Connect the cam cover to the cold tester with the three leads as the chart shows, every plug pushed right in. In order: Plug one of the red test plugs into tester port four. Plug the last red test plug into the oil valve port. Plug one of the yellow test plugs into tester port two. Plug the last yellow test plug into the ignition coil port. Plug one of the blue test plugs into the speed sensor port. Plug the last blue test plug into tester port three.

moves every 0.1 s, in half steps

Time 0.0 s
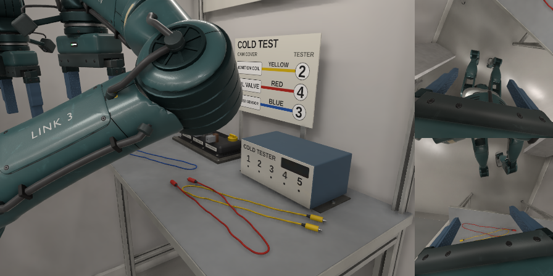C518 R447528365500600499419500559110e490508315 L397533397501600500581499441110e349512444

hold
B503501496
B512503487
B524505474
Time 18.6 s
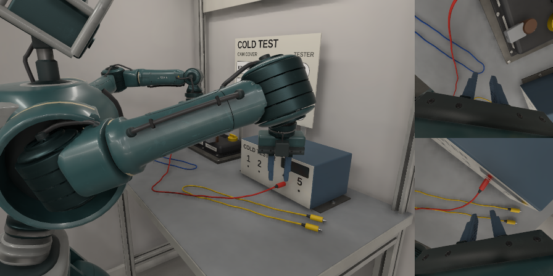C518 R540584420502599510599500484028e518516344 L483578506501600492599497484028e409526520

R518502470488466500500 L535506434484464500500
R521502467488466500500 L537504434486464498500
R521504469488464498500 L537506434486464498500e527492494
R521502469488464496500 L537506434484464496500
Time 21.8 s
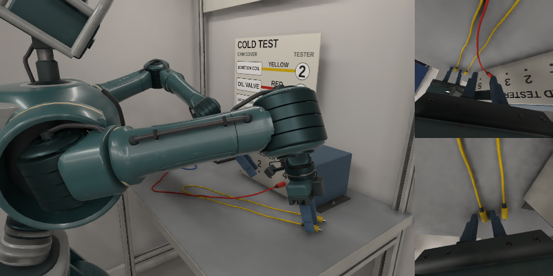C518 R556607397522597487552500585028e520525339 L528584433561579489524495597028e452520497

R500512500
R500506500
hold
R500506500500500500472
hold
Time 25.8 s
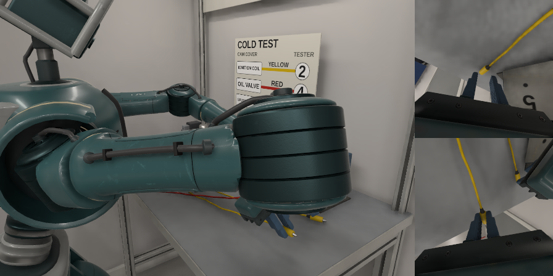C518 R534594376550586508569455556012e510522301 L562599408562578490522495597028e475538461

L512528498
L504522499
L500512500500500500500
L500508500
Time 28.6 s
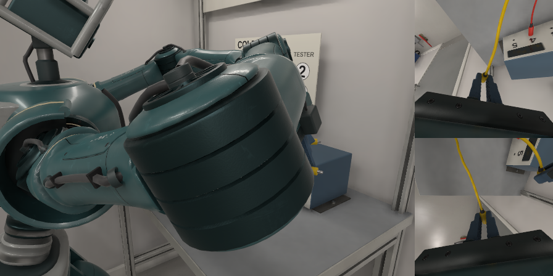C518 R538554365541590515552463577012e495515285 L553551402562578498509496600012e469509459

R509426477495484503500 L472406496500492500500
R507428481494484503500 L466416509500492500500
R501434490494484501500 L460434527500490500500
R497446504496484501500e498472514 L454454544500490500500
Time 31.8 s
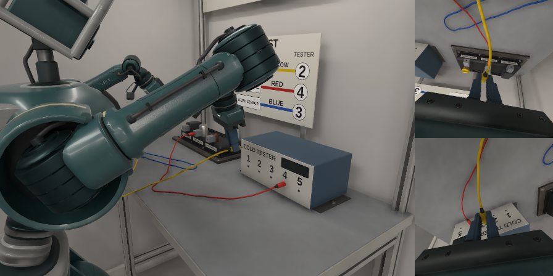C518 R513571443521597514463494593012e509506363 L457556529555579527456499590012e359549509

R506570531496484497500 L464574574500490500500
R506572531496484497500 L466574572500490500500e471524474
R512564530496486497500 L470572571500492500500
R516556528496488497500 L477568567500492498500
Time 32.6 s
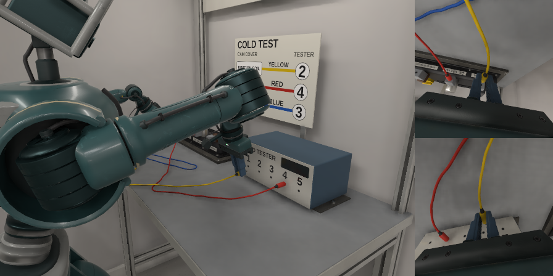C518 R521596455521597513447500585012e509522376 L448586559552579532447500585012e354552506

R515508510 L518514519
R509504507500500498500 L513506510e509500507
R506500503
R502500500 L502500500
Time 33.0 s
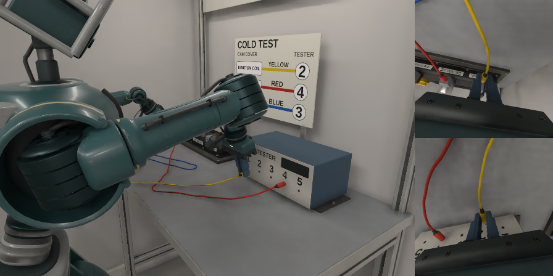C518 R523598457521597513447500585012e509524378 L451588562552579533446500584012e357551508

hold
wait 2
L500500500
L504500503
R504500499 L507500505
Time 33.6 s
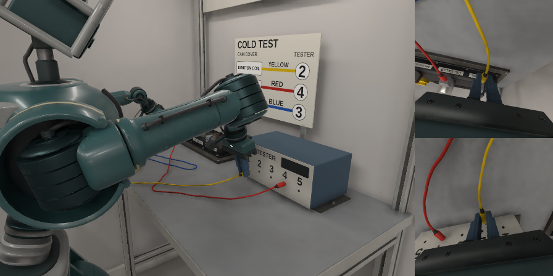C518 R523598457521597513447500585012e509524378 L452588562552579533446500584012e357551508

R509500495 L517500510
R513500494 L526500516
R517500494500498502500 L530500520
R519500495 L528500520
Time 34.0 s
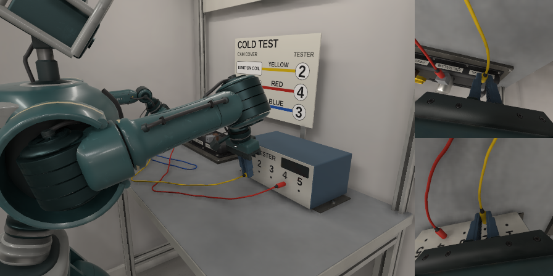C518 R526597456521597513447500585012e510525376 L456588565552579533446500584012e362548511

R518500499 L524502515
R516500504 L521500511
R515500508 L517500510
R517500510 L515500510
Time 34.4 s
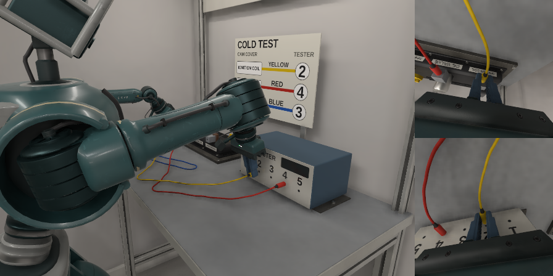C518 R530597457520597513447499585012e510526377 L461588568552579533446500584012e367545514

R519500511 L515500510
R518502513500500498500 L519500511
R520502513 L518500513
R520502513 L519500511
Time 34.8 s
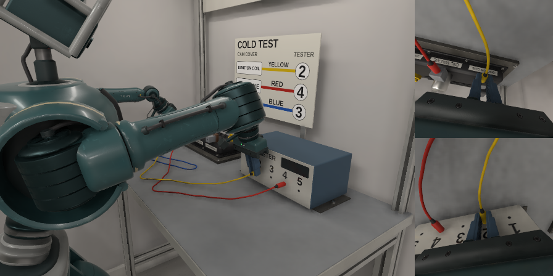C518 R532597458520597512447500585012e509528379 L463588569551580532446500584012e370543515

L515500508
hold
R515502510
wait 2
R511502508 L509500505
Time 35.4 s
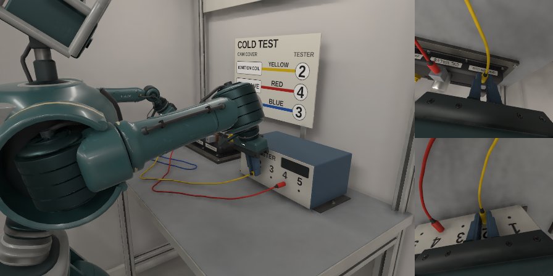C518 R532597458520597512447500585012e509528380 L463588569551580532446500584012e370543515

R505502505 L506500503
R502502500 L502500500
R498500498 L500500498
hold
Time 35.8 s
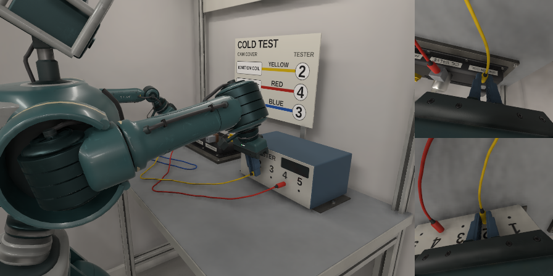C518 R532597458521597513447500584012e509527378 L463588569552579533446500584012e369543515

L500500498
hold
hold
R498500498500500500516 L498500498500500500516
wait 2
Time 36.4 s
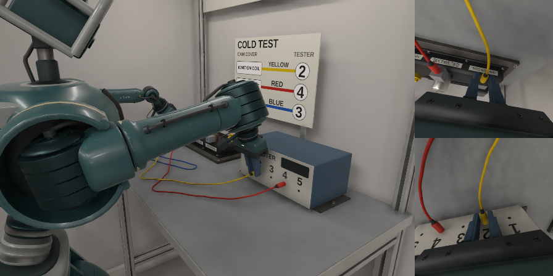C518 R532597458521597514446500584018e509527378 L463588569552579533446500584020e368543515

R500500500
hold
hold
R498496500 L498494498
R496488497500502502500 L493488495500502500500
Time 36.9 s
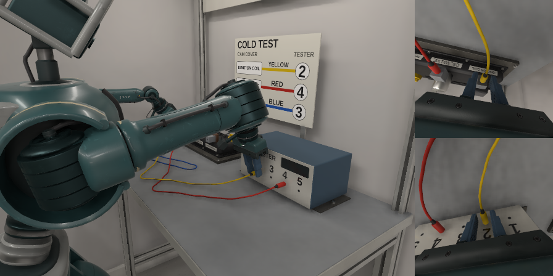C518 R531597457521597513446500584028e509527378 L462588569552579533446500584028e368544515

R493478495498506502500 L483476490498506502500
R485470490497514504500 L474462480495514505500
R480466487497524508500 L470454472495522509500
R478470483495532509500 L470454466494530513500
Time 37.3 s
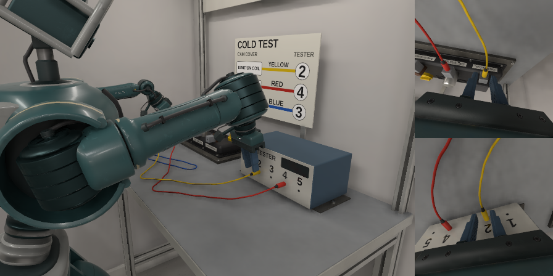C518 R528591455519598510456500590028e509523377 L457581565552582526455500589028e365545513

R476474483494536511500e492478503 L479464459494532515500
R474478482496536512500e494478501 L495476449494534517500
R476478483496536512500 L509486437493536519500
R479478479498536514500 L516494431496534518500
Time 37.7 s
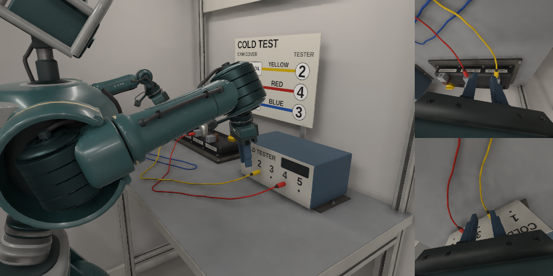C518 R523586452512599502481500598028e508519377 L455575554545588510479500598028e366544514

R483480475498536514500 L520498430498534518500
R486484472498536512500 L522498428498534518500
R488486470500536512500 L522496430498534518500
R491486466502538512500 L520498430500534518500
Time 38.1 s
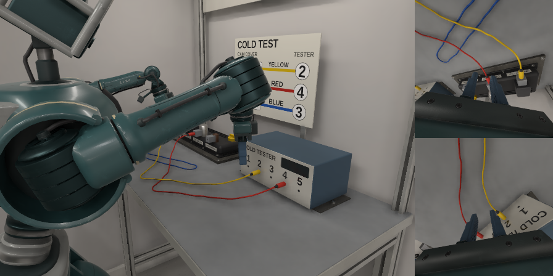C518 R520582446503600500509500600028e510516372 L460574538534594499504500600028e372540516

R492486467502536512500 L519498432501534518500
R492486467502536512500 L519496432501534518500
R490488468502536512500 L519496432504534517500
R492488469504536513500 L519496432504534517500e543468508
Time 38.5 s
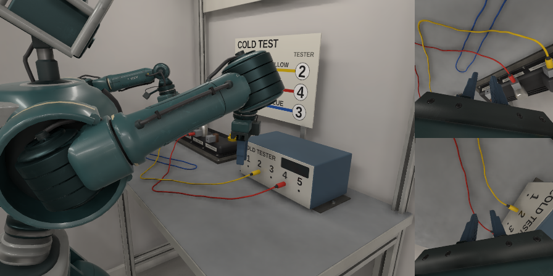C518 R518579439494600502536500593028e513514364 L464573523521598494529500596028e380536519

R492486469507536511500 L521496434506534517500e545464508
R492486467507538511500e509482451 L521494436508534515500e550464507
R492486469507536511500 L519498434508534515500
R494486471507536511500 L521496436508534515500
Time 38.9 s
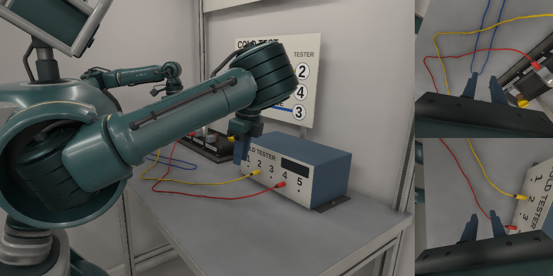C518 R516576432488599510560500580028e515511353 L468572509507600496553499585028e390528520

R494486469507536509500 L521496436508534515500
R494486469509536509500 L521496436508534513500
R492484471511536510500 L521496436511534512500
R494486471509536507500 L523494437512534512500e566462487
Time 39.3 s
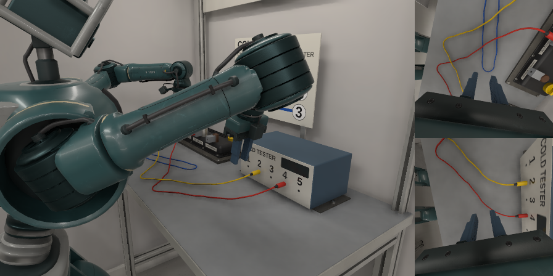C518 R514573426485597519578500563028e515509341 L472572497498600502571500571028e404522519

R496486471509536505500 L523494439512534512500e569460481
R496486471509534505500 L523494439513534510500e570464477
R497488475509528505500 L523496439513534508500
R498492484505520505500e492490469 L522496442513532508500
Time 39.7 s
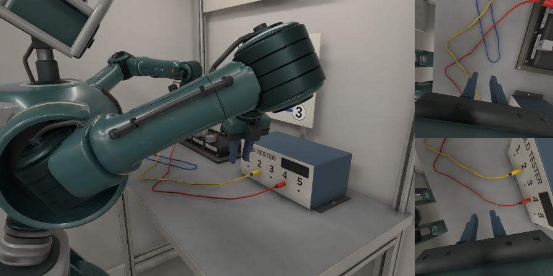C518 R513570419488595530592500538028e514507329 L477570481491598516588500547028e420514514

R499496492504510503500 L521496452511526506500
R499498496502504500500 L515496466510520503500
L507498481506512501500
hold
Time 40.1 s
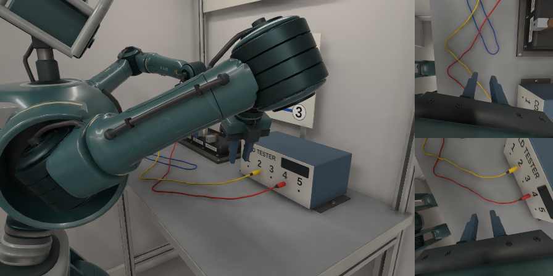C518 R513569418488594532594500534028e513506327 L480570474491597524594500534028e429510509

R500500502
hold
hold
B500501502
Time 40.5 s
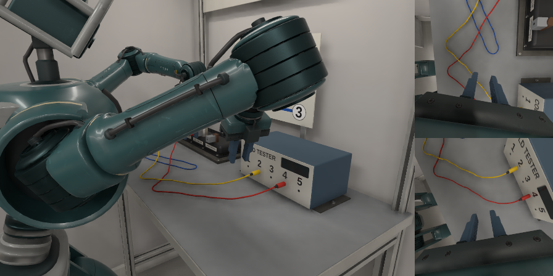C518 R513569418488594532594500534028e513506327 L480570473492597525594500533028e429510509

B500505509
B501510519
B502516529
B503522538
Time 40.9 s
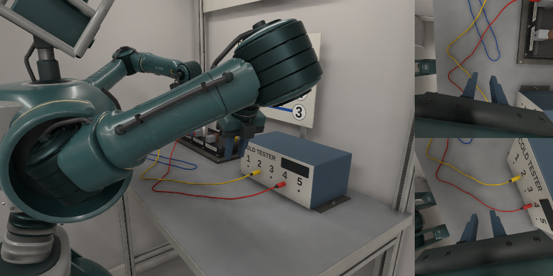C518 R510569427487594532592500539028e515506336 L475570480490597524592500538028e421510514

B503526545
B503529552
B503532558
L500500500 B503535562
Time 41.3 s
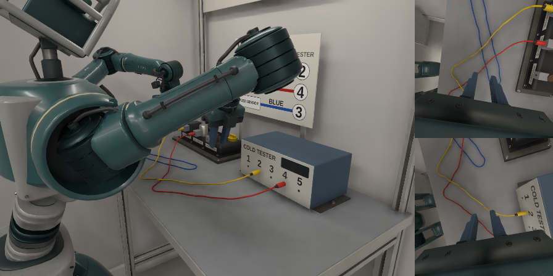C518 R499569454482594529585500552028e517506364 L456570501487597522586500552028e398510526

B503537564
B503536564
B503536564
B503535562
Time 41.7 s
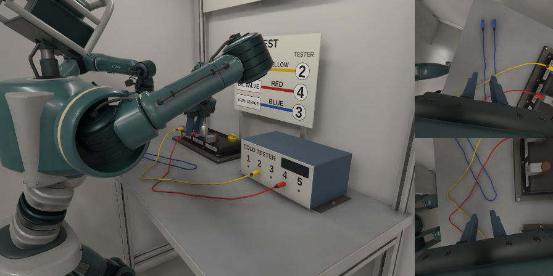C518 R478569485477594525573500568028e514506401 L427570523483597519574500567028e365510536

B503533558
B503529553
B503525546
B502521539
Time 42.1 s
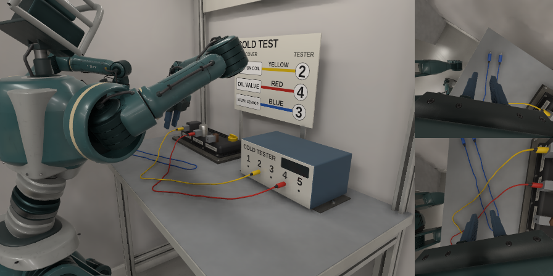C518 R457569507473594521562500579028e506506429 L400570536480597516562500578028e338510539

B502517530
B501512520
B501506510
hold
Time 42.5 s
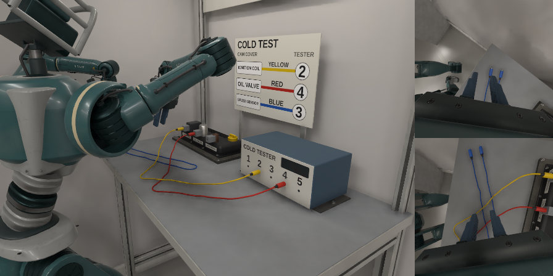C518 R447569515472594519556500583028e501506441 L388570540479597515557500582028e326510539

hold
hold
hold
R500500502 L500502500
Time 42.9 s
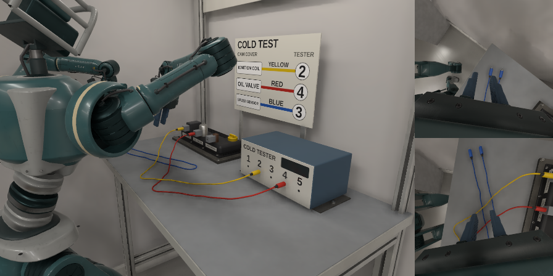C518 R447569514472594519556500583028e501506441 L389570540479597515557500582028e326510539

R496504514 L504512503
R492510531 L507528507502500502500
R484520556 L510552516501498504500
R477526578 L515572520503498505500
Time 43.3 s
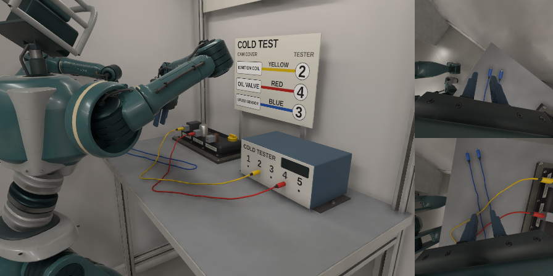C518 R446572521472594519556500583028e498507447 L390576542477596516556500583028e329512540

R473530591 L517580521503498505500
R472532597 L516578518503500505500
R472532599 L512560516501500504500
R474532597 L509538511502500502500e522510505
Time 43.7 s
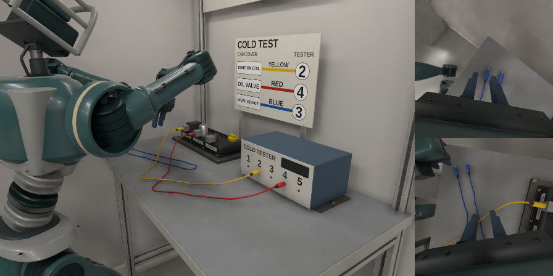C518 R440578542471594519556501583028e487515465 L393592546473595517556501583028e337519543

R475530593502498498500 L505518505
R476528586
R481522566
R488514543
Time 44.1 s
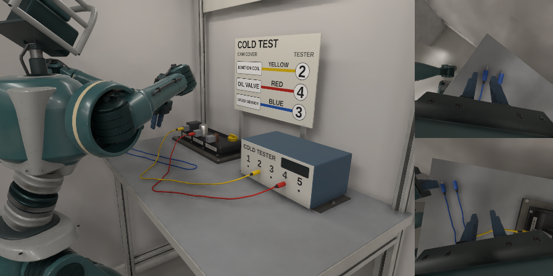C518 R436584560472594519555500583028e472525478 L394594546473595518556500583028e338519544

R495506522
hold
R500500500500500500500
R502500500
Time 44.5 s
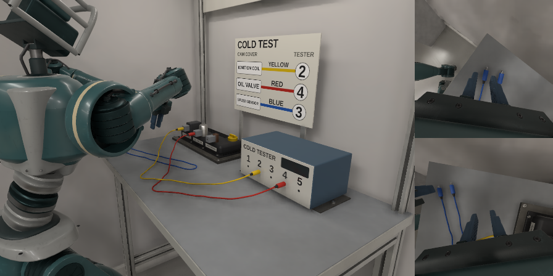C518 R435585562472594519555500583028e469526480 L394594546473595518556500583028e338519544

hold
hold
L501510504
L503524506
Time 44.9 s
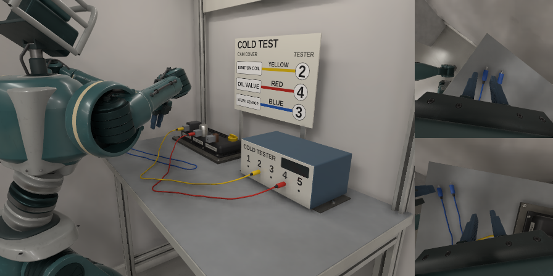C518 R435585562472594519555500583028e469526480 L394594546473595518556500583028e338520544

L503540506
L503548506
L501544504
L502534502
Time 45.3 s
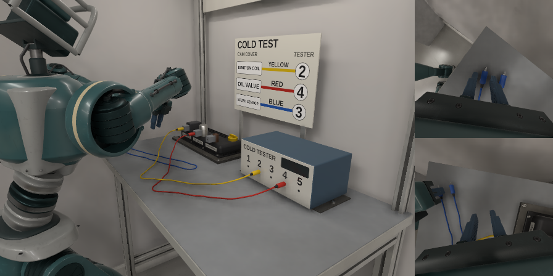C518 R435585562472594519555500583028e469526480 L395603548473595518556500583028e340525545

L502522500
L500512500
hold
hold
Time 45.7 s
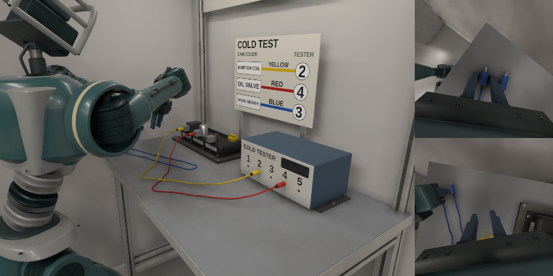C518 R435585562472594519555500583028e469526480 L395606548473595519556499583027e341526545

L500506500498500500472
hold
hold
hold
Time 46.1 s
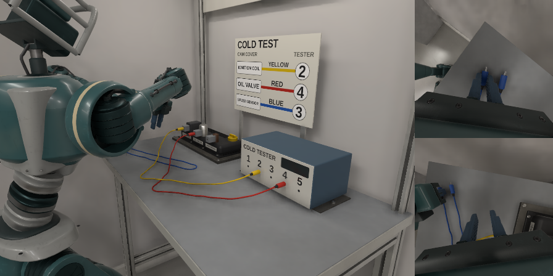C518 R435585562472594519555500583028e469526480 L396606549474595518555499583012e341526545

hold
hold
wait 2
L493496491500498502500
R498500500 L490484483500496502500
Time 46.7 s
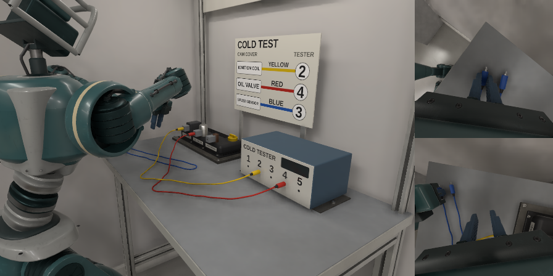C518 R435585562472594519555500583028e469527480 L395606548474595518555499583012e341526545

R485504494 L487466466500488502500
R465510487500502500500 L482456441498482502500
R439518477500504500500 L473458418500474500500e487472492
R416524468500504500500e488482500 L465470402500470500500e491474491
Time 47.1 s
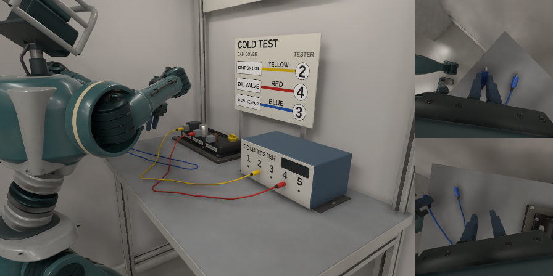C518 R428587560472594519557500582028e469526480 L391598536471595515544500590012e338521544

R404528463500504500500e477480503 L464478398500470502500
R408528463500504500500 L467484403500470502500
R429522472 L476490426500478500500
R452514481 L485494451498486500500
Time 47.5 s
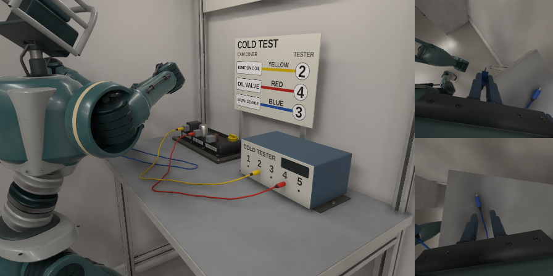C518 R411592553473594520559500581028e463522481 L384595518468594509527499596012e338518543

R477506491 L493498475498492500500
hold
R500500500
hold
R500502500
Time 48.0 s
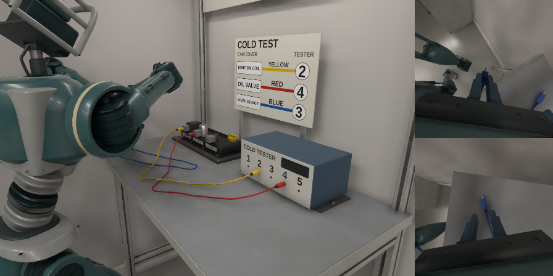C518 R406593552473594520559500581028e462522481 L383594513468595507522500598012e338518543

R497508504
R493516507
R486530512500498500500
R482540516500496500500
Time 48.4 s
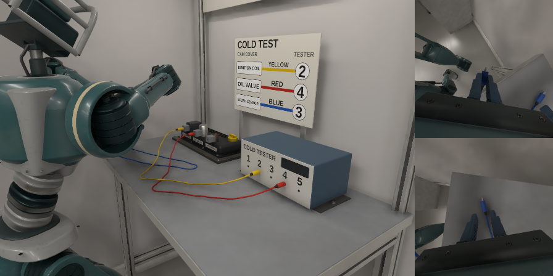C518 R405597553473594520558500581028e460525483 L383594513468595507522500598012e338518543

R482542516500496500500
R484538512
R491530507
R495522503
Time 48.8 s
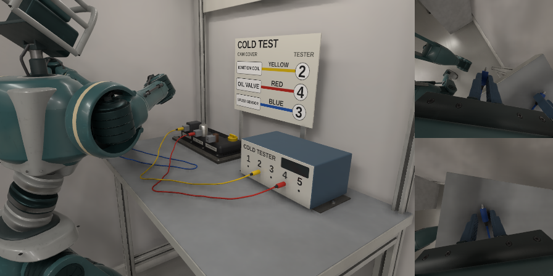C518 R401605556472594519557500582028e455532485 L383594513468595507522500598012e338518543

R500514502502500500500
R500510500
L500500500
hold
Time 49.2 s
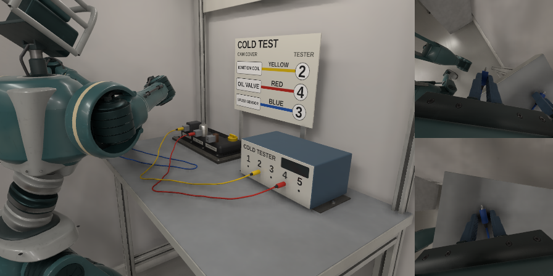C518 R401606556472594520557500582028e455533485 L383594513468595507522500598012e338518543

R500508500500500500472
hold
hold
hold
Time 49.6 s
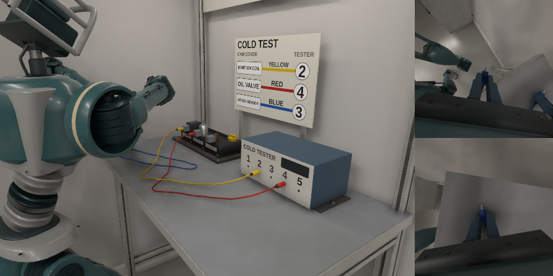C518 R401607555471594519557500582012e455533485 L383594513468595507522500598012e338518543

hold
hold
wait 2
R504500503 L499492504500502500500
R506490503 L499482508500506500500
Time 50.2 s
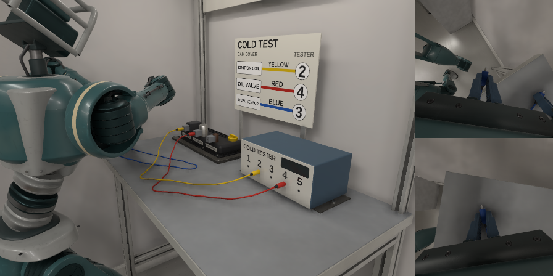C518 R401606556471594519557500582012e456533485 L383594513468595507523500597012e338518543

R510468499500504500500 L498468512500512500500
R515448494500508500500 L496454514500518500500
R525428493500514500500 L495438520500524500500
R534414491498518500500 L495426524500526502500
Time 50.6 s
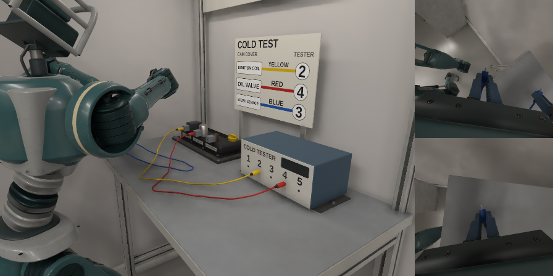C518 R405596555473594522562500579012e459525483 L382584516470595511535500594012e333514541

R540404487498522500500e530424470 L494420525500528502500e468466481
R545400484500526500500 L494416527500530500500e467466479
R549398485500528500500 L494414527500532500500
R549398485500526500500 L494416527500532502500e469466476
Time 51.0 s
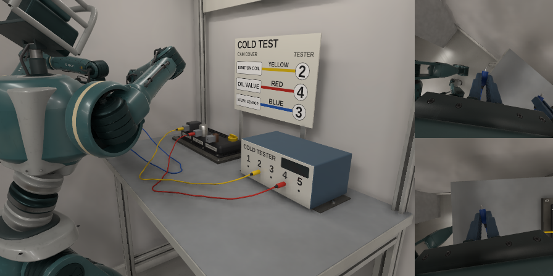C518 R414575552478594526575500566012e466509475 L381566522473595518555500583012e325507537

R549400485500526500500 L494418529500530502500e469450463
R549398483498526500500 L494416527500530500500e470446457
R547398482498526500500 L496416526500532500500e471452460
R549402485500526500500 L498420526500532500500e479460461
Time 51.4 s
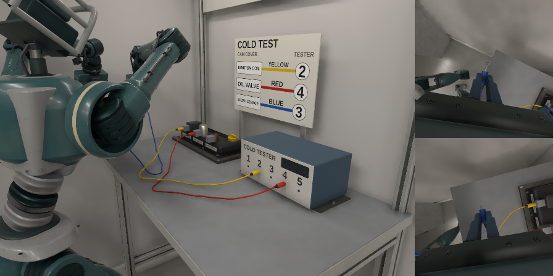C518 R424553548483594530587500550012e470497466 L380547528478595523573500568012e319497529

R551410481500526500500 L509430523500530500500e490466468
R554422471500526500500 L524442519500530500500e508476483
R562440460500526500500 L542458518502532500500e529482496
R570462449500528500500 L559474514500532500500e542486504
